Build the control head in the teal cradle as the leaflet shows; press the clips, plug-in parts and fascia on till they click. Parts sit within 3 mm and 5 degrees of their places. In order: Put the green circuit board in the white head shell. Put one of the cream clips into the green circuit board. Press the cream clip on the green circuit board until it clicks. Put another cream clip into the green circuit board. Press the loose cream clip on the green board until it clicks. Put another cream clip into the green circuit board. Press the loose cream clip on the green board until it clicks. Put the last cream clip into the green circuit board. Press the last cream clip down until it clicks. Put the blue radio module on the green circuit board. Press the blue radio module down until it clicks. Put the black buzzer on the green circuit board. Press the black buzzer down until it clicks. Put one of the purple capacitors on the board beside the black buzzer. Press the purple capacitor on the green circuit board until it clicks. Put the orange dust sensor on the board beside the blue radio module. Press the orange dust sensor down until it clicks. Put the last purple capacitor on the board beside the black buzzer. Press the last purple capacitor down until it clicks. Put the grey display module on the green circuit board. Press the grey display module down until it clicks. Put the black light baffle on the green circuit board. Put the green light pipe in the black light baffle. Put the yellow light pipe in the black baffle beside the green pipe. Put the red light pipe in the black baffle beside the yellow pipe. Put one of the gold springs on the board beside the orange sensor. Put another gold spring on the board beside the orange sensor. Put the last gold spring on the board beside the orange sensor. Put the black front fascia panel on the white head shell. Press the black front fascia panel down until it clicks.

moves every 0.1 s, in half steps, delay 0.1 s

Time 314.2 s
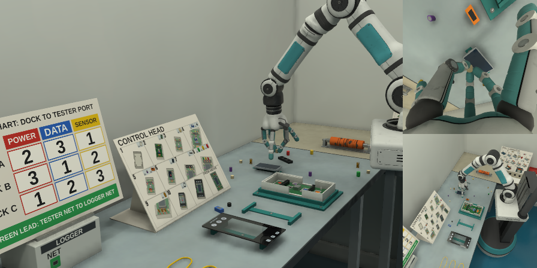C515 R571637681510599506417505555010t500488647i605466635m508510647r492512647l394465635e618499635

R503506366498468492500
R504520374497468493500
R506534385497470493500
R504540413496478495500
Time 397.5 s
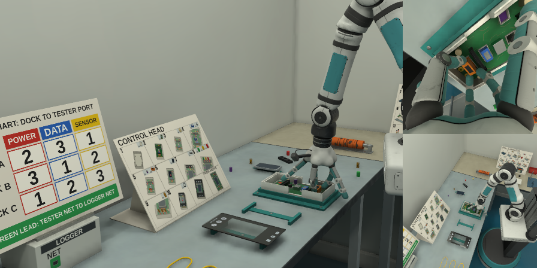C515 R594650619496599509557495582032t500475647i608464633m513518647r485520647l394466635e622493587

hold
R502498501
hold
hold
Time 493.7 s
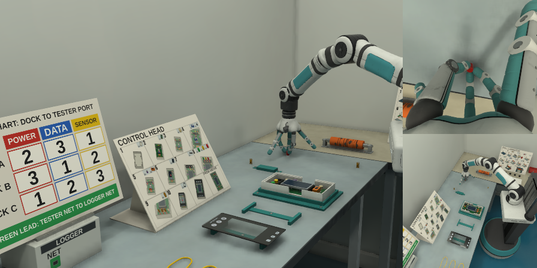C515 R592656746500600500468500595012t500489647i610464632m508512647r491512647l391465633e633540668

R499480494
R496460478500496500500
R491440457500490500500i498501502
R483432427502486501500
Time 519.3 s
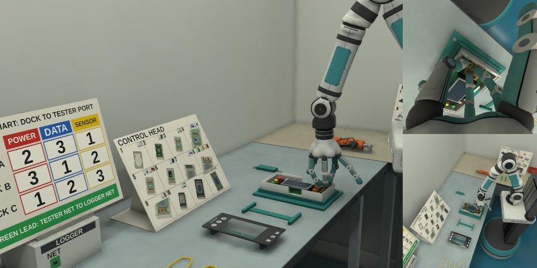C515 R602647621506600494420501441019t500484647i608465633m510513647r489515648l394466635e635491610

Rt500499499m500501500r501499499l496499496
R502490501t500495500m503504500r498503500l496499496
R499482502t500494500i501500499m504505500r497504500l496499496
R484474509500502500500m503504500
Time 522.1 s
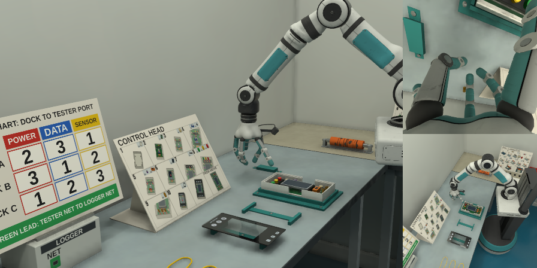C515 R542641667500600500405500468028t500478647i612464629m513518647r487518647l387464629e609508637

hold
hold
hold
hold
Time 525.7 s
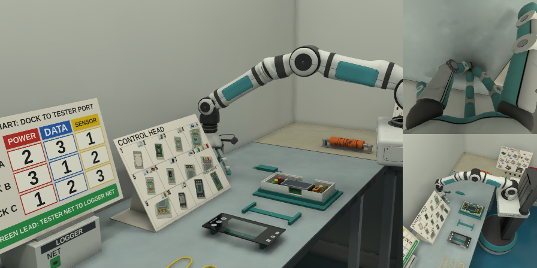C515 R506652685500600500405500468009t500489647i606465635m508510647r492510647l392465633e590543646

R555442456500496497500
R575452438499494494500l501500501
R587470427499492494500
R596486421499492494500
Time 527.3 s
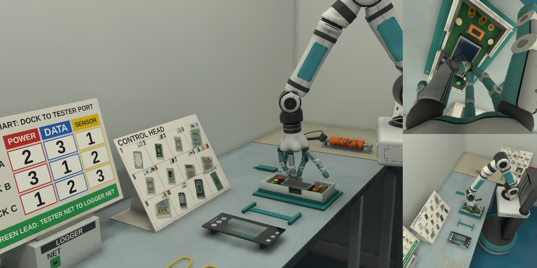C515 R583641620511599500414510449009t500489647i606465635m508510647r492510647l395465636e628491614

R560516452
R541524470498496496500
R520522485r503498498
R508514496
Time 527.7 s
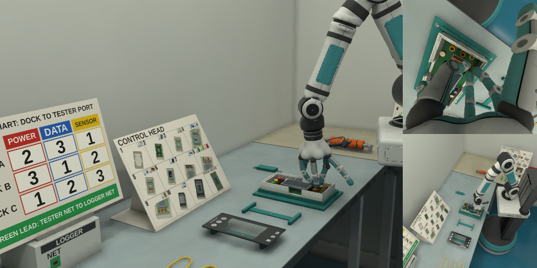C515 R594645611514599499417511446009t500489647i606465635m508510647r492510647l395465636e627491611

hold
R502500501
hold
hold
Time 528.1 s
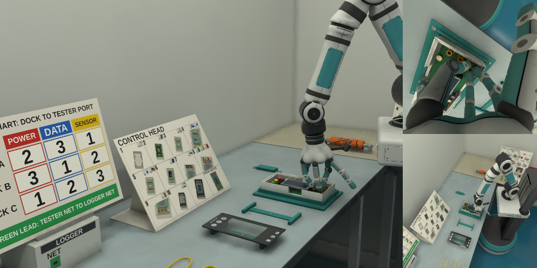C515 R594646610514599499417511446009t500489647i606465635m508510647r493510647l395465636e627491611

R502502501
R503506500
R503508500
R502508501
R502506501
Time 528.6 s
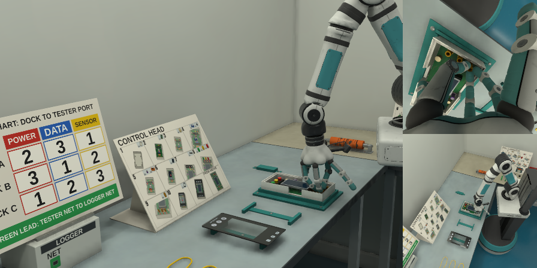C515 R595648610514599499417511446009t500489647i606465635m508510647r493510647l395465636e625492611

R502504501
R502504501
hold
hold
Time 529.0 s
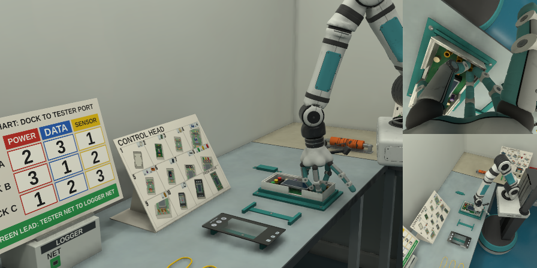C515 R594649610514599499417511446009t500489647i606465635m508510647r493510647l395465636e623493611

hold
R502500501t500501499m499499499r501499499
Rt500501500m500499500r500499500
R502500501t500499500m500501500r500501500
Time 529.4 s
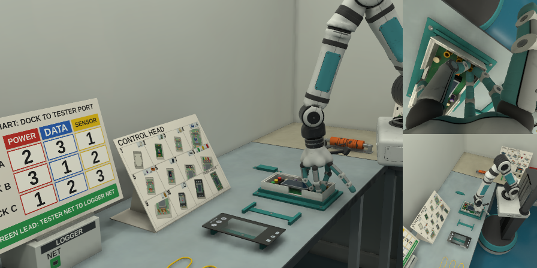C515 R594650610514599499417511446009t500489647i606465635m508510647r492511647l395465636e623493611

Rm501501500r500501500
Rt500499500m501502500r499501500
Rt500499500r499501500
Rt500497500m502504501r499502500
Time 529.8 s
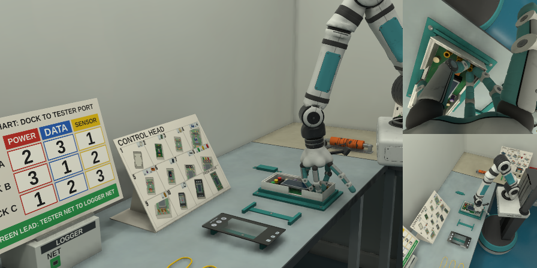C515 R594650610514599499417511446011t500487647i606465635m509510646r491512647l395465636e623493611

R502498501t500498500
Rm503505501r500501500
R502496501t500499500
R502488501
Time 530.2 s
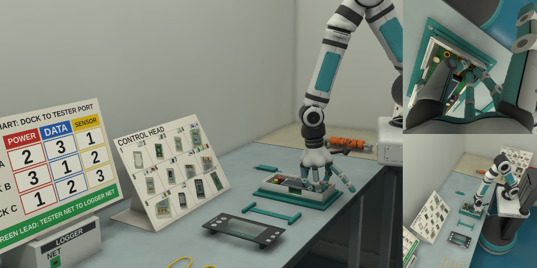C515 R594649610514599499417511446015t500485647i606465635m510512646r491513647l395465636e624493611

R502480501m502504502
R503484502t500499500i501500499m501501501l499500499
Ri504499497m498498500l496499496
Ri505498496r500499500l494498495
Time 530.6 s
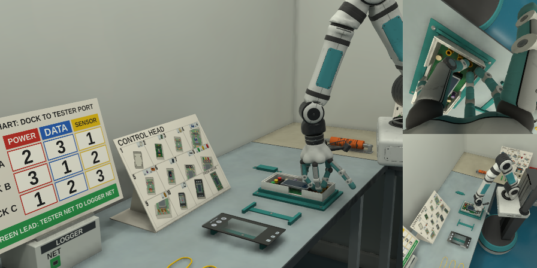C515 R594647610514599499417511446017t500485647i607465634m511515647r491513647l394465635e626491611

Ri505498496l494498495
R500498500t500499500m500500499r499501500
R500490497t500495500m502503500r497504500l498500498
R496480492t500492500i501500499m505506500r495507500
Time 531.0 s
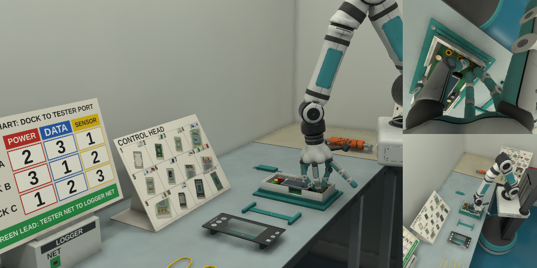C515 R594646610514599499417511446018t500483647i612463630m510514646r490514647l388464630e627491611

R488472486499496502500t500490500m506509501r494509500l499500499
R478470480t500489500m507510500r493510500
R473480476500496503500t500489500m507510500r493510500
R469492474500494503500t500489500m507510500r493510500
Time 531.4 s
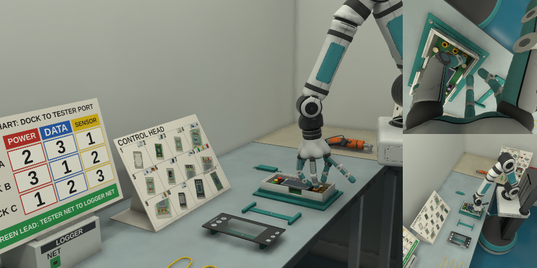C515 R589641606513599499418510444044t500470647i613463629m517524647r483524647l387464629e630489609

R469498474499494502500t500489500m507510500r493510500
R469500474498494503500t500489500m507510500r493510500
R469500474t500489500m507510500r493509500
R469498474499496502500t500489500m507509500r493509500
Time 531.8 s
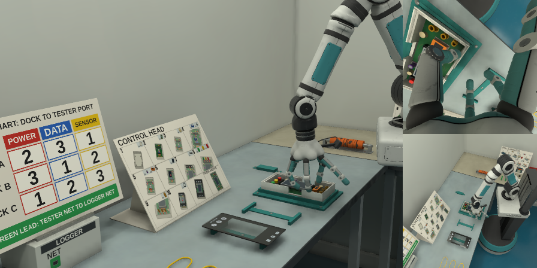C515 R582641600512599499420509441072t500456647i613463629m526535647r475535647l387464629e627491606

R469498474499494502500t500489500m507509500r493509500
R471498472498494503500t500489500m507509500r493510500
R469498471499494504500t500489500m507510500r493510500
R468498473500494503500t500489500m507510500r493510500
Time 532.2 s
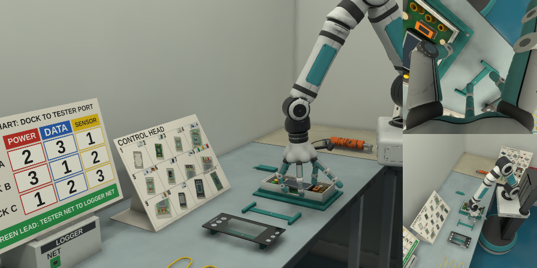C515 R575641593510600499423507437099t500442647i613463629m534546647r466546647l387464629e624493604

R469498474499494502500t500488500m507510500r493510500
R471498472499496502500t500488500m507510500r493510500
R471498472498496503500t500489499m507509499r493509499
R469498474499494504500
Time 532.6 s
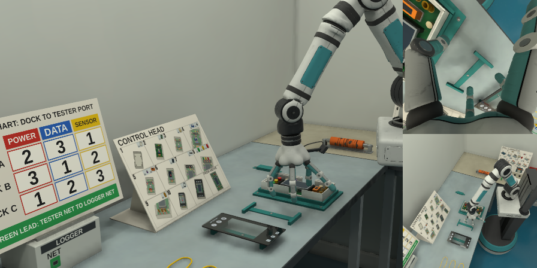C515 R567641587509600499425506434128t500427647i613463629m542558647r458558647l387464629e620495601

R469498474500494503500
R471498472499496502500t500499500
R471498472499496502500m500501500
R469498474499494504500
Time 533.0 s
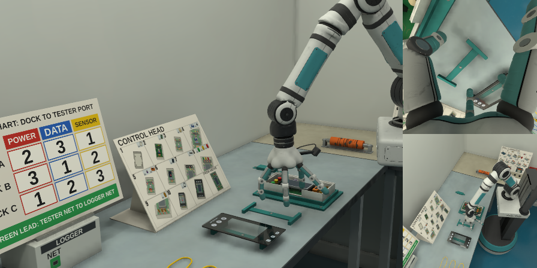C515 R560641581508600500428505431136t500424646i613463629m545561646r456561646l387464629e617498598

R468498473499494504500
R471498472499494502500
R471498472499494502500
R471498472500496503500
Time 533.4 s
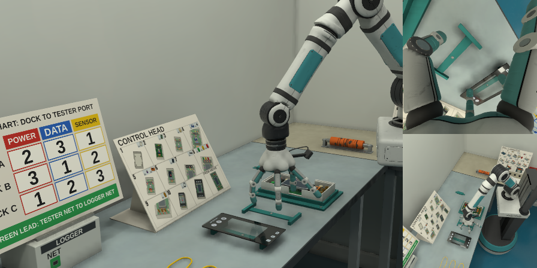C515 R553641575506600500431504428136t500424647i613463629m544562646r456561646l387464629e614501595

R469498474500496503500
R469498474499494502500
R469498471498494503500
R469498471499494504500
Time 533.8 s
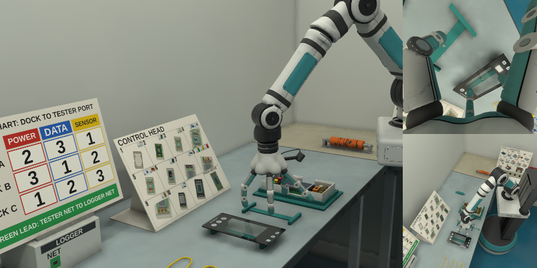C515 R546641568504600500434503425136t500424647i613463629m544562646r455561646l387464629e610505592

R469496474
R471498475499496502500
R471498472499494502500
R471498472500494503500
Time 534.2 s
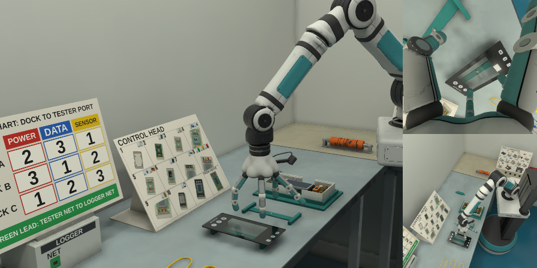C515 R538641562503600500436502423136t500424647i613463629m544562646r455561646l387464629e607509589

R471498472500494503500
R469500474499494504500
R469506474
R472514473499496502500
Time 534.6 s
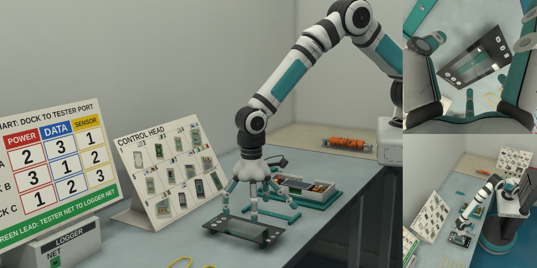C515 R531641556501600500439501420136t500424647i613463629m544562646r455561646l387464629e604514585

R476524478499494502500
R480530484500496503500
R490524490500498503500
R496512495
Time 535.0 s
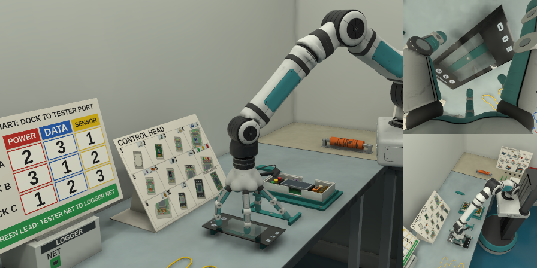C515 R526648552500600501442501419136t500424647i613463629m544562646r455561646l387464629e599520583

R500502500
R502500501
hold
hold
R502506501t500502500m498497500r502498500
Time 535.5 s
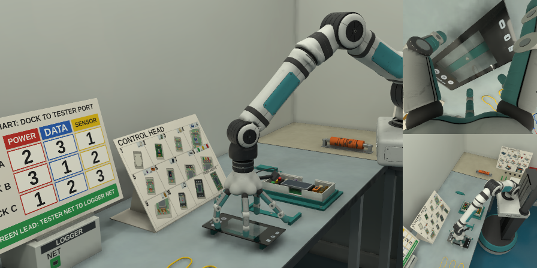C515 R526648551500600500442500419136t500424647i613463629m544562646r455561646l387464629e599521582

R500514500t500506500m497495500r504495500
R498518499m497495500
R500520500m496495500r504495500
R502516501m496495500r504495500
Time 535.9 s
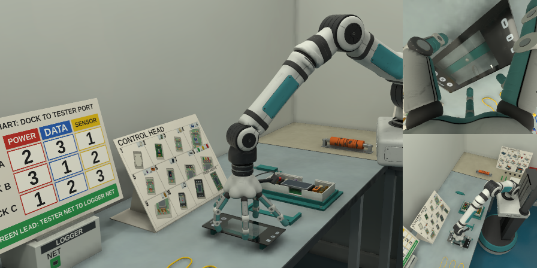C515 R525652551500600500442500419125t500429647i613463629m542557646r459557646l387464629e597524582

R502506501t500501500m496495500r504495500
Rt500502500m496495501r500499501
Rt500500501m499498501r501498501
Rt500503501i496501503m499497501r502496501l503501503
Ri494502505l504501504
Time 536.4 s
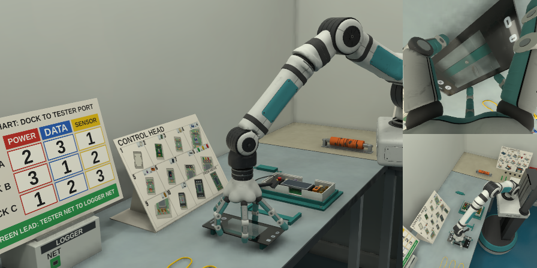C515 R525654551500600500442500419119t500429647i612464630m539553647r461554647l388464629e597524581

Rt500504500i494502505m498496500l505502505
Rt500504500i496502504l506502505
Ri496502504l504501503
R502490501i495502504
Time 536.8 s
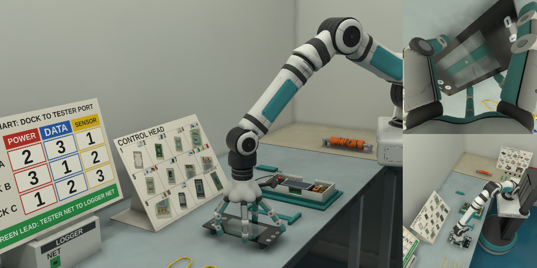C515 R525654551500600500442500419118t500430647i606466635m538553647r462553647l394466635e597524581

R504478505i497501502l503501502
R512458518
R526444535i499500500l503501502
R545446561499500502500
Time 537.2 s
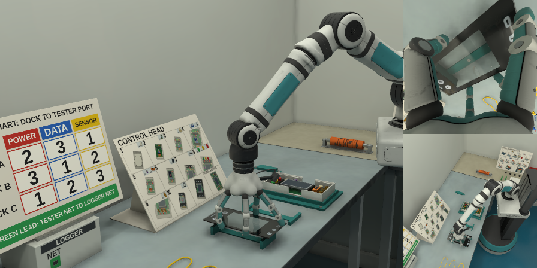C515 R528646555500600500442500419118t500430647i603467637m538553647r462553647l397467637e601517584

R561460584
R571476598497500500500
R576490604
R578498608500500500500
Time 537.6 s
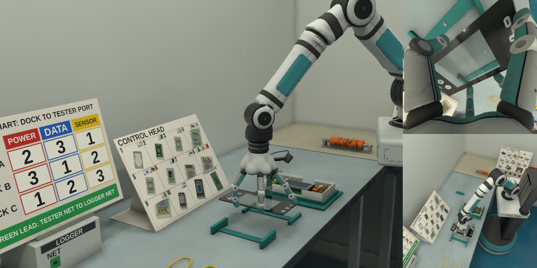C515 R542641575498600498442497419118t500430647i602467638m538553647r462553647l398467638e611503595

R580498609500500500500
R580498609499500502500
R578498608
R578498608500500500500m500497500r501496500
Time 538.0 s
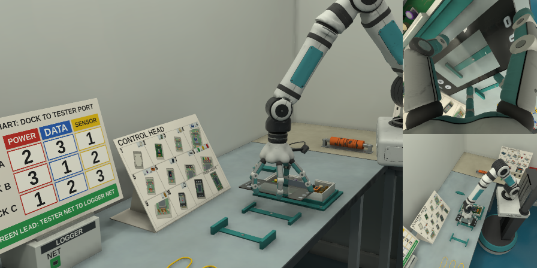C515 R559641599497600497442496419118t500430647i602467638m538553647r462553647l398467638e620495607

R578498608
R575500603500500500500
R566502590
R550510569500500500500
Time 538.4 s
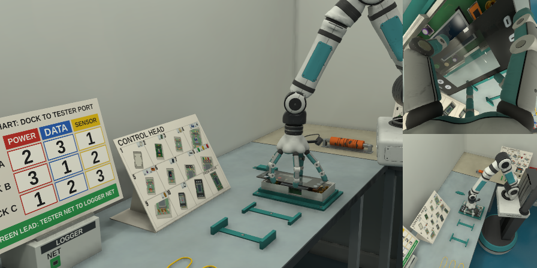C515 R575641621496600496442494419118t500430647i602467638m539552647r462552647l398467638e628491617

R532516544
R516516523
R506510509
R503504502
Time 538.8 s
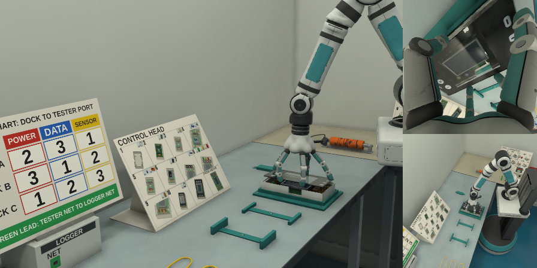C515 R579644627497600495442494419118t500430647i602467638m539552647r462552647l398467638e627491620

hold
hold
hold
R502502501500502500500
R502506501
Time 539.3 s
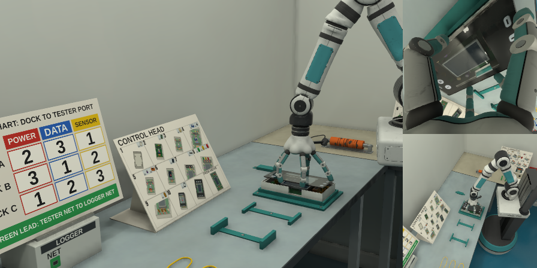C515 R579645627497600496442495419118t500430647i602467638m539552647r462552647l398467638e627492620

R502508501
R502508501
R502506501
R503506500
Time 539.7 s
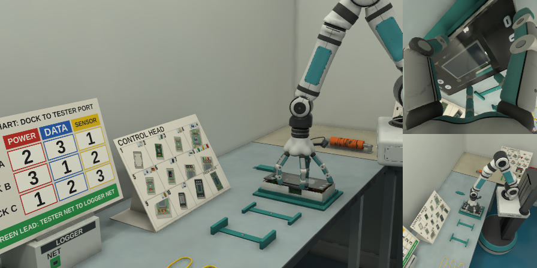C515 R579647627497600496441495419118t500430647i602467638m539552647r462552647l398467638e625493620

hold
R503500502
hold
R502500501
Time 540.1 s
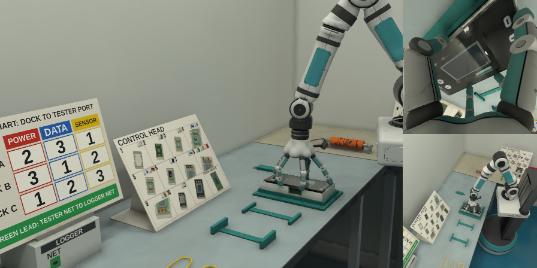C515 R579648627497600496441495419118t500430647i602467638m539552647r462552647l398467638e624493621

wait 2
Rt500503500r500497500
Rt500501500m500499500r500499500
Rt500499500m500501500r500501500
Rm501501500
Rt500499500m501501500r499501500
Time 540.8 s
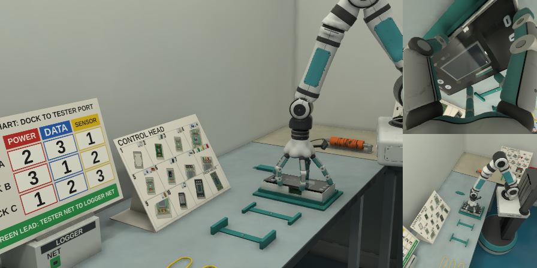C515 R579648627497600496441495419120t500428647i602467638m539553647r462553647l398467638e624493621

Rt500499500m501501500r499501500
Rt500497500m502503500r497503500
Rt500499500r498502500
Ri501500500r498502500l499500500
Rt500502500i506498496m501502500r499502500l495498496
Rt500502500i508497494l493497494
R502492501t500502500i507497494l493497494
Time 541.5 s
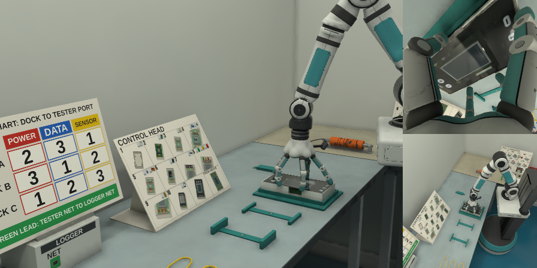C515 R579648627497600496441495419125t500427647i605466636m541556647r459556647l395466636e624493621

R503484500i505498495l494498495
R504482501t500501500i503499497
R504484501i502499498l498500498
R502490501t500501500i502500499
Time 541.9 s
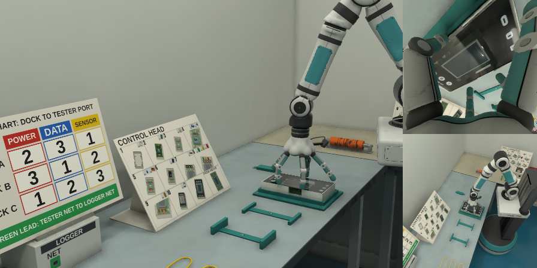C515 R579645627497600496441495419125t500429647i611464630m542557647r459557647l388463630e627492620

Rl499500499
R502498501
hold
R503498502t500502500m499499500r500499500
